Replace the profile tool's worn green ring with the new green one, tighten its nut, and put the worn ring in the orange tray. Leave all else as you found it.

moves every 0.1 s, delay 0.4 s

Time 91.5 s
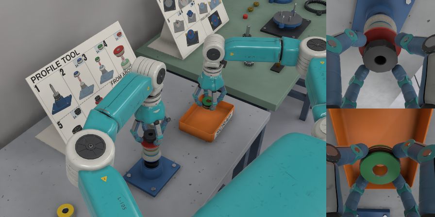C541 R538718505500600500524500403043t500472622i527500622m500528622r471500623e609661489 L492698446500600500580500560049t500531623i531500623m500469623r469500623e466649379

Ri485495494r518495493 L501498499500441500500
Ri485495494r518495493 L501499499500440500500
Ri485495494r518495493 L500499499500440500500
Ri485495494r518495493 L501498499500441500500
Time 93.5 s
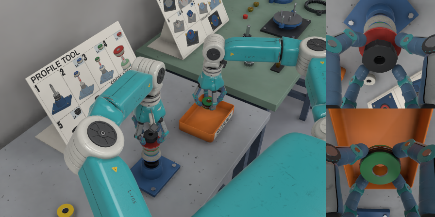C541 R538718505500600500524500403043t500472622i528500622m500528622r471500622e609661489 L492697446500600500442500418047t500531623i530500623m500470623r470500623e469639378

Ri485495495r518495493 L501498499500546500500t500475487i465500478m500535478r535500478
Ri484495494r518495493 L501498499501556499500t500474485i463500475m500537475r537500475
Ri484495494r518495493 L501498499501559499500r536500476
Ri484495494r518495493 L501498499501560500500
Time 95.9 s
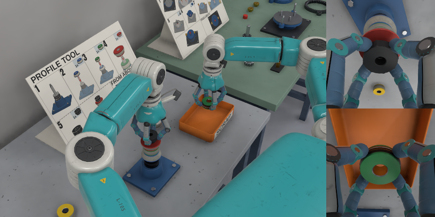C541 R538718506500600500524500403043t500472622i527500622m500528622r471500622e609661489 L492698446500600500595500470032t500522622i523500622m500477622r477500622e465651379

Ri485495494r518495493 L501497499500556500500
Ri485495494r518495493 L501497499500534500500
Ri485495494r518495493 L501497499500512500500
Ri485495494r518495493
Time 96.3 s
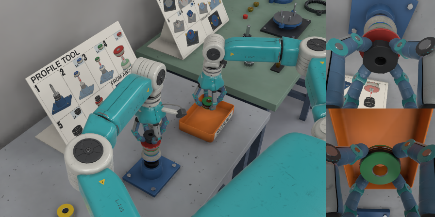C541 R538718506500600500524500403043t500472622i527500622m500528622r471500622e609661489 L492698446500600500535500406032t500522622i523500622m500477622r477500622e465653379

Ri485495494r518495493
Ri485495494r518495493
Ri485495494r518495493
Ri485495494r518495493
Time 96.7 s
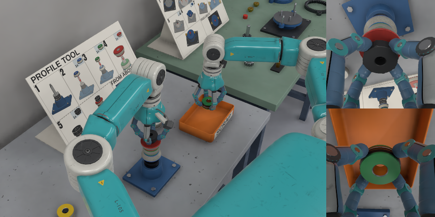C541 R538718505500600500524500403043t500472622i527500622m500528622r471500622e609661489 L492698446500600500483500401032t500522622i523500622m500477622r477500622e465653379

Ri485495494r518495493 L502496499
Ri485495494r518495493
Ri485495494r518495493
Ri485495494r518495493
Ri485495494r518495493
Ri485495494r518495493 Lt500487494i480499490m500521490r520499490
Ri485495494r518495493 Lt500501500i499500500m500501500r501500500
Ri485495494r518495493 Lt500501500i501500500m500499500r499500500
Ri485495494r518495493 Lt500502500i502500500m500498500r498500500
Ri485495494r518495493 L501497499500486500500t500503499i503500499m500497499r498500499
Ri485495494r518495493 L501498499500463500500t500505500i506500500m500495500r496500500
Ri485495494r518495493 L500499499500447500500t500505501r495500500
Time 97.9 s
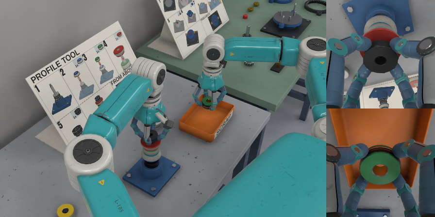C541 R538718506500600500524500403043t500472622i527500622m500528622r471500622e609661489 L492698446500600500483500401035t500524622i524500623m500476623r476500623e465653379

Ri485495494r518495493 L500499499500442500500t500503501
Ri485495494r518495493 L500499499500441500500m500498500
Ri485495494r518495493 L500499499499441500500t500501500r499500500
Ri485495494r518495493 L501498499499441500500
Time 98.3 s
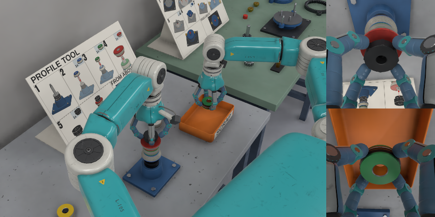C541 R538718505500600500524500403043t500472622i527500622m500528622r471500622e609661489 L492697446500600500519500402043t500528622i528500623m500472623r472500623e465652379

Ri485495494r518495493 L501498499500441501500
Ri485495494r518495493 L500499499500440501500
Ri485495494r518495493 L500499499500440500500
Ri485495494r518495493 L501498499500441500500
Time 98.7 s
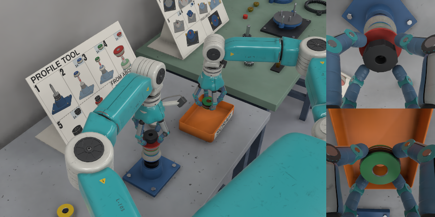C541 R538718505500600500524500403043t500472622i527500622m500528622r471500622e609661489 L492698446500600500589499453048t500531623i530500623m500469623r469500623e465651379

Ri485495494r518495493 L501498499500441500500
Ri485495494r518495493 L501498499500441501500
Ri485495494r518495493 L501498499500441500500
Ri485495494r518495493 L501499499500441500500
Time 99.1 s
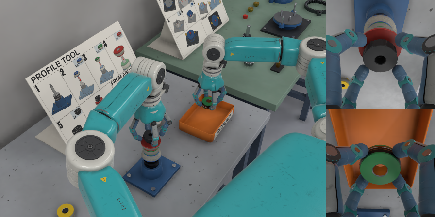C541 R538718505500600500524500403043t500472622i527500622m500528622r471500622e609661489 L492698446500600500595500530049t500531623i530500623m500469623r469500623e465650379

Ri485495494r518495493 L500499499499440500500
Ri485495494r518495493 L501498499499441500500
Ri485495494m500485494r518495493 L501498499500441501500
Ri484495494r518495493 L501498499500440501500
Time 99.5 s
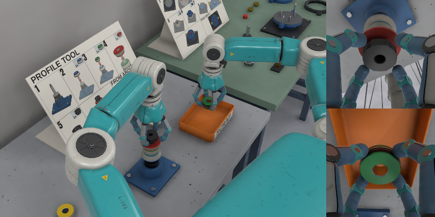C541 R538718505500600500524500403043t500472622i527500622m500528622r471500622e609661489 L492698446500600500525500597049t500531623i530500623m500469623r469500623e466648379

Ri484495494r518495493 L500499499500441500500
Ri485495494r518495493 L500499499500441500500
Ri485495494r518495493 L500499499499441500500
Ri485495494r518495493 L501498499500441500500
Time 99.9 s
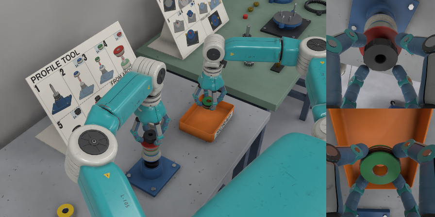C541 R538718505500600500524500403043t500472622i527500622m500528622r471500622e609661489 L492698446500600500440500580049t500531623i530500623m500469623r469500623e466646378

Ri484495494r518495493 L501498499500441501500
Ri484495494r518495493 L501498499499441500500
Ri485495494r518495493 L501498499500440500500
Ri485495494r518495493 L500498499500454500500
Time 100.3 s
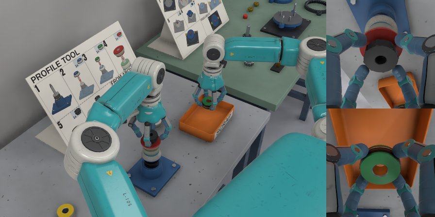C541 R538718505500600500524500403043t500472622i527500622m500528622r471500622e609661489 L492698446500600500400500503049t500531623i530500623m500469623r469500623e467643378

Ri484495494r518495493 L500498499500478500500
Ri484495494r518495493
Ri484495494r518495493
Ri485495494r518495492 L501499499
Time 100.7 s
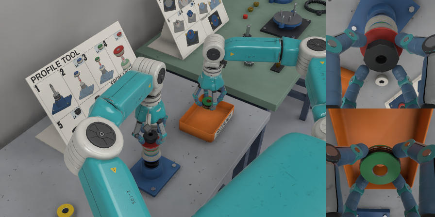C541 R538718506500600500524500403043t500472622i527500622m500528622r471500622e609661489 L492697446500600500433500425049t500531623i530500623m500469623r469500623e468640378

Ri485495494r518495492
Ri484495494r518495493
Ri484495494r518495493 L501500499
Ri484495494r518495493
Ri484495494r518495493
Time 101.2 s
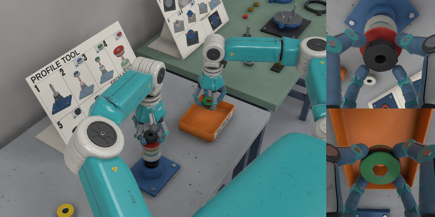C541 R538718505500600500524500403043t500472622i527500622m500528622r471500622e609661489 L492698446500600500442500419049t500531623i530500623m500469623r469500623e469639378

Ri484495494r518495493
Ri484495494r518495493
Ri484495494r518495493 Lt500497500i496500500m500504500r504500500
Ri484495494r518495493 L500499499t500489500i489500500m500511500r512500500
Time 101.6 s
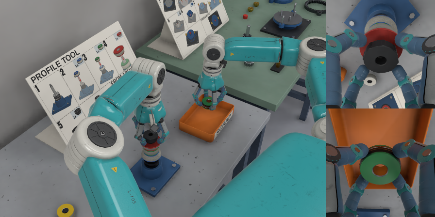C541 R538718505500600500524500403043t500472622i527500622m500528622r471500622e609661489 L492698446500600500442500419049t500531623i530500623m500469623r469500623e469639378

Ri484495494r518495493 Lt500494498i491500497m500509497r510500497
Ri484495494r518495493 Lt500499500i498500500m500502500r502500500
Ri484495494r518495493 L501498499500505500500t500494498i491500497m500509497r509500497
Ri484495494r518495493 L501498499500525500500t500483493i476500489m500524489r524500489
Ri484495494r518495493 L501498499500546500500t500474487i465500478m500535478r536500478
Ri484495494r518495493 L501498499501556500500t500474485i464500476m500536476r537500475
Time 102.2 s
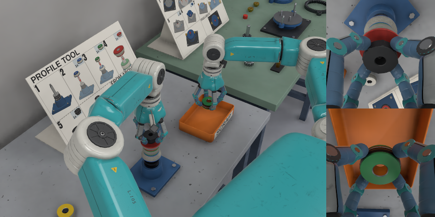C541 R538718505500600500524500403043t500472622i527500622m500528622r471500622e609661489 L492698446500600500442500419037t500525622i525500623m500475623r475500623e469639378

Ri484495494r518495493 L501498499501559500500r536500476
Ri484495494r518495493 L501498499500560500500
Ri484495494r518495493 L501498499500560500500
Ri484495494r518495493 L501498499500559500500
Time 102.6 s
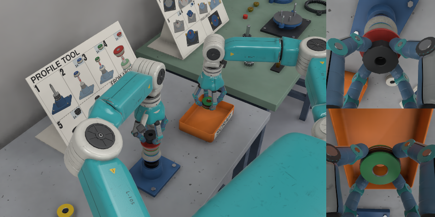C541 R538718506500600500524500403043t500472622i527500622m500528622r471500622e609661489 L492698446500600500411500454032t500523622i523500622m500477622r477500622e468641378

Ri484495494r518495493 L501498499501559499500
Ri484495494r518495493 L501498499500559499500
Ri484495494r518495493 L501498499500559500500
Ri484495494r518495493 L501498499501560500500
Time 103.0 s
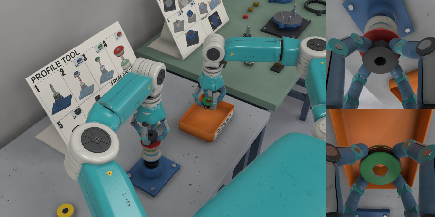C541 R538718506500600500524500403043t500472622i527500622m500528622r471500622e609661489 L492698446500600500409500541032t500522622i523500622m500477622r477500622e467644378

Ri484495494r518495493 L501498498501560499500
Ri484495494r518495493 L501498498500559500500
Ri484495494r518495493 L501498499500559500500
Ri484495494r518495493 L501497498500559499500
